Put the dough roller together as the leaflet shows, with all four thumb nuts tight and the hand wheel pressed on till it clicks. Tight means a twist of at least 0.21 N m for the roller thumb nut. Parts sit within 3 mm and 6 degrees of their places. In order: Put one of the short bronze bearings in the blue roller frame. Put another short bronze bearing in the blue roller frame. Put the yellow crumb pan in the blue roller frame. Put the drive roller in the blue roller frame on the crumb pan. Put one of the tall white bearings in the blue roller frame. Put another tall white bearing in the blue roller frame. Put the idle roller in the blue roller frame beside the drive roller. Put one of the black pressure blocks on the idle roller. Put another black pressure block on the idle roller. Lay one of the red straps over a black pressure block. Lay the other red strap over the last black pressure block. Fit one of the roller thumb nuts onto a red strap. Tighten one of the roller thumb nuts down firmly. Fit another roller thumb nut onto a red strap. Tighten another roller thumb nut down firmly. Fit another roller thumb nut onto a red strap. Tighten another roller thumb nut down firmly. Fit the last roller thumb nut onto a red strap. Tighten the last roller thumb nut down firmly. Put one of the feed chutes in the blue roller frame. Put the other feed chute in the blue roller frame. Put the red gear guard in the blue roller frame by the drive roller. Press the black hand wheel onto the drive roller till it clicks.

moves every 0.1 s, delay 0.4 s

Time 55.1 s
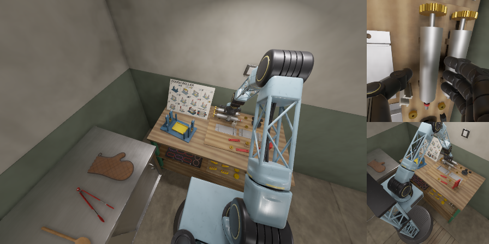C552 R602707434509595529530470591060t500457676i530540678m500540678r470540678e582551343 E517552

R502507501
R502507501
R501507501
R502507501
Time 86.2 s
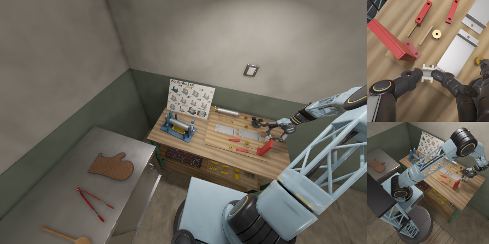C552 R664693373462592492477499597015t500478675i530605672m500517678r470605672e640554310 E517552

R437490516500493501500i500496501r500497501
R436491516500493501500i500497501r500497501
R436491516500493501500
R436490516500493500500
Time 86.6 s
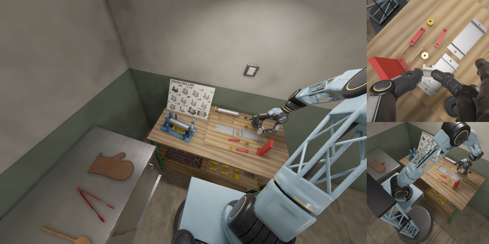C552 R642679380464593487464499593014t500479675i530599675m500516678r470599675e626543312 E517552

R436491516500493500500
R436491516500493501500
R436491516500494501500
R437491515500494501500
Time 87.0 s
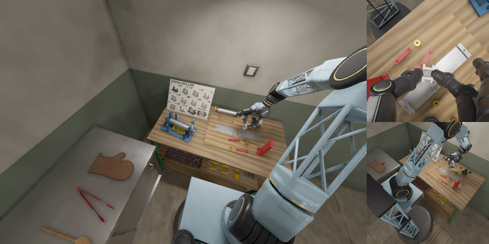C552 R615675387466592483454499589014t500479675i530595676m500516678r470595676e614537315 E517552

R436490515500493501500
R436490516500493501500
R436491516500493500500
R436491516500494500500
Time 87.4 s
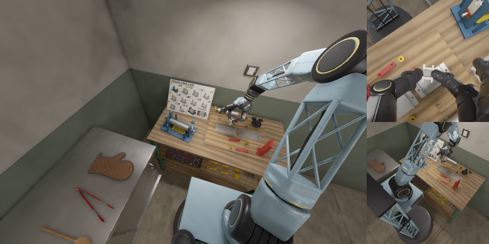C552 R587671395468592480445500584014t500479675i530595676m500516678r470595676e602533319 E517552

R436491516500494501500
R436490516500493501500
R437491515500493501500e459513521
R436491515500493501500e458515521
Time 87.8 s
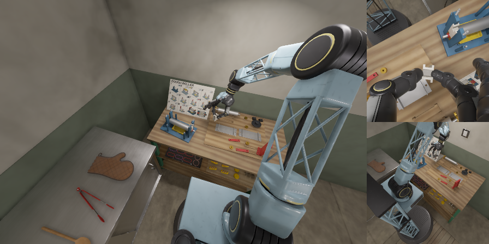C552 R559666402470592476437500578014t500479675i530595676m500516678r470595676e590533325 E517552

R436491515501493500500e460518523
R437491516501494500500t500507498i500499501m500489496r500499500e460521524
R436492516500494501500t500506499m500491497e457525524
R435495515500493501500t500505499
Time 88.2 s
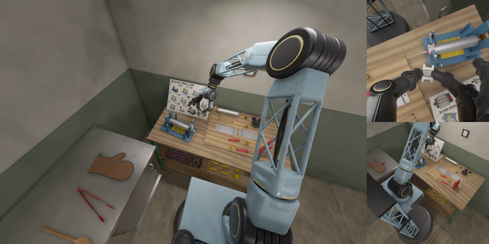C552 R531662409472592472429500571014t500479675i530595676m500516678r470595676e577536331 E517552

R436502516500491500500t500506498i500499500
R440511515501490500500t500507497m500489496r500501500
R451525512501492501500t500508497m500488495
R465533508500494501500t500508497m500487495
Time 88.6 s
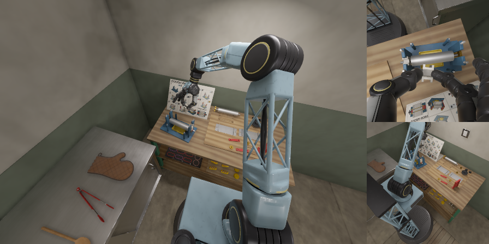C552 R503657416475592470423500563015t500478675i530595676m500517678r470594676e563543339 E517552

R484532504t500509497m500486494
R496525501501498501500
R502514499
R502506499t500508497m500487495
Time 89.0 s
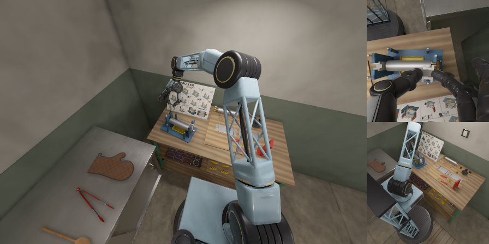C552 R477662422480592467415501553015t500479675i530594677m500517678r470595676e547556349 E517552

R502502499t500505498m500491497r500499500
Rt500503499i500503499m500494498r500502499
Ri500505498r500505498
Ri500506497r500506497
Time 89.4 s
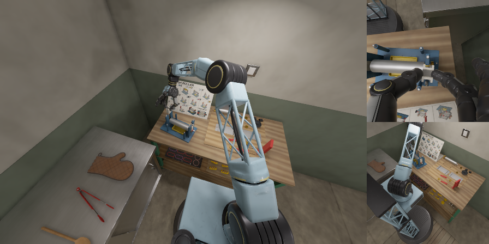C552 R472672424481592466413500549014t500479675i530594677m500516678r470595676e543564353 E517552

Ri500505497r500505498
hold
hold
hold
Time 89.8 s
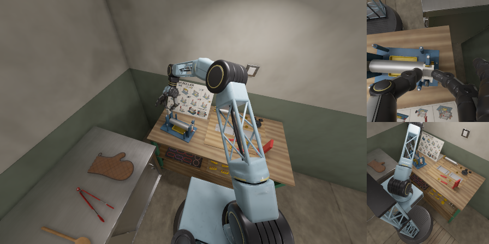C552 R472672424481592466413500549015t500478676i530596676m500517678r470596675e543564353 E517552

hold
R502500499499499501500i500501500r500501499
R502501499497498502500
R501503499495497503500
R501504499495496503500
R501504499497497502500t500505499
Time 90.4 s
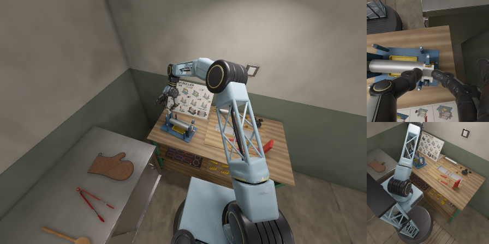C552 R472672424480592466413500549016t500478676i530601673m500517678r470602673e543564353 E517552

R501504499498498501500i500499500r500499501
R501505500
R501506500t500505498i500499501r500498501
R502506499i500499501
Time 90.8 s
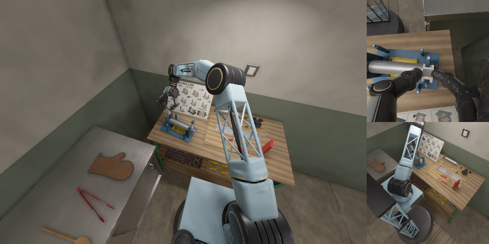C552 R472673423479590461411499546016t500478676i530602673m500517678r470602672e544569355 E517552

R502504499
hold
R501501499
hold
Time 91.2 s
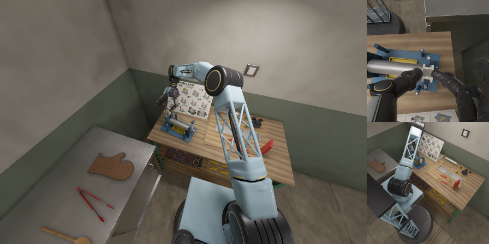C552 R472675423479588458410499544016t500478676i530601673m500517678r470601673e543571357 E517552

hold
R501506499
R501513499
R501523499
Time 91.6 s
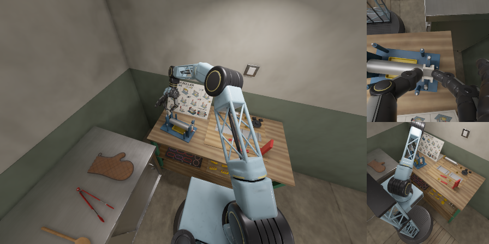C552 R472676423479588458410499544015t500478675i530601674m500517678r470600674e543572357 E517552

R501528500
R501526500
R501521499501500501500
R501514499
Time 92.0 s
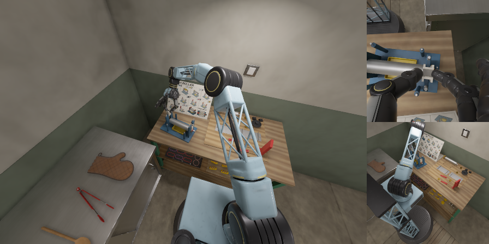C552 R472679423479588458410499544015t500478675i530601674m500517678r470600674e543573358 E517552

R501510499
R501507499
R501505499
hold
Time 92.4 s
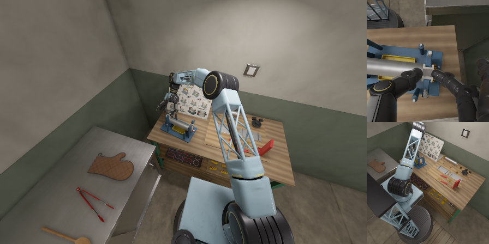C552 R472688423479588458410499544016t500478676i530601674m500517678r470600673e543578360 E517552

hold
Ri500499501m500493498r500499501
Rt500494503i500497501m500504502r500498501
Rt500471508i500495502m500520505r500495502
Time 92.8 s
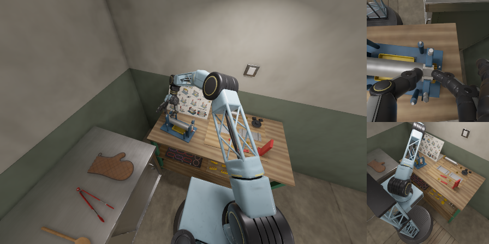C552 R472692423478588459410498544015t500478675i530601674m500517678r470600673e543580360 E517552

Rt500446505i500493503m500553505r500493503
Rt500442499i500493503m500555502r500493503
Rt500456494m500541497
Rt500474493m500525494
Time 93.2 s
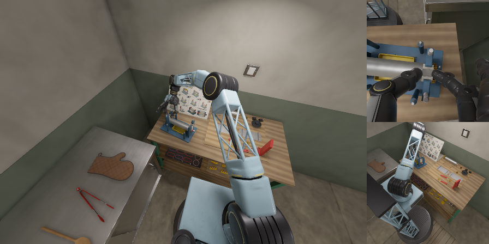C552 R472692423478589459410498544020t500475677i530598675m500519679r470599674e543580360 E517552

Rm500517495
Rt500495498
R501499499i500498500m500502498r500497500
R501493499t500502499i500494500m500495499r500494500
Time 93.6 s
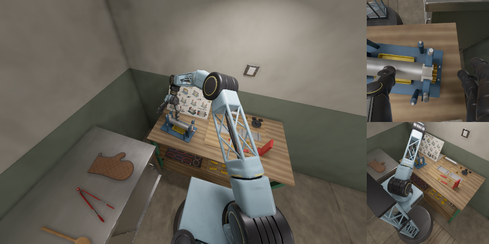C552 R472693423478588459410498544136t500417679i530591678m500576682r470592677e543580360 E517552

R502484500500501500500t500506499i500492500m500491500r500491500
R508472501501505500500t500509499i500491500m500490500r500490500
R517463502503511499500t500510499i500490500m500490500r500490500
R535461505506516499500t500509500i500490500m500490500r500490500
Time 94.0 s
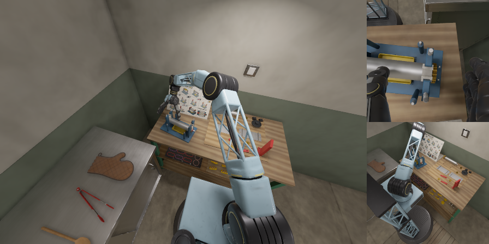C552 R472692423478588459410499544152t500410677i530589678m500587678r470589678e543580360 E517552

R551467507507519499500t500508500i500490500m500490500r500490500
R561477510506520498500t500507500i500490500m500489500r500489500
R564486511506520497500t500507500i500489500m500489500r500489500
R565493511505519497500t500507500i500489500m500489500r500489500
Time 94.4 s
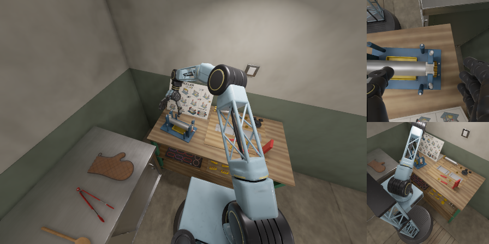C552 R476679424475590464416498554131t500420676i530576679m500574678r470576678e546570357 E517552

R566496511505517497500t500508500i500489500m500489500r500489500
R566499511504516496500t500509500i500489500m500489500r500489500
R565499511504516496500t500509500i500489500m500488500r500489500
R565499511504516496500t500510500i500489500m500489500r500489500
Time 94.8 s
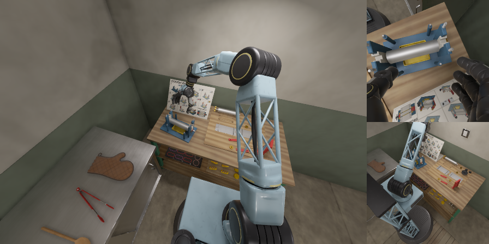C552 R502670429470594482435494576109t500429676i530563678m500561678r470563678e561552346 E517552

R566498511504516495500t500510500i500490500m500495500r500495500
R565498511504516495500t500510500i500495500m500496500r500495500
R564499511504516495500t500510500i500496500r500496500
R565499512503516495500t500510500
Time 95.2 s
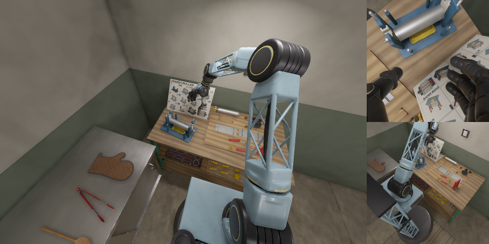C552 R529670434472596495455492589086t500438676i530550678m500548678r470549678e572544340 E517552

R565499512503517495500t500501500m500498500r500499500
R564500512503517494500t500503499i500497499m500496499r500496500
R564502512502518494500i500499500m500499500r500499500
R563507512502520493500t500501500
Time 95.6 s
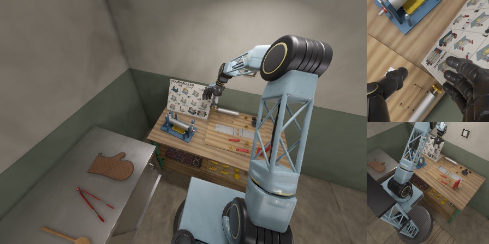C552 R557669439479598506477489597070t500449676i530543678m500543678r470543678e579541335 E517552

R561513514502522492500t500505500i500498500m500499500r500498500
R553522514502519492500t500501500i500501500m500501500r500501500
R543532513501515493500t500501500i500500499m500500499r500499500
R527538510500511495500t500501500i500501500m500501500r500501500
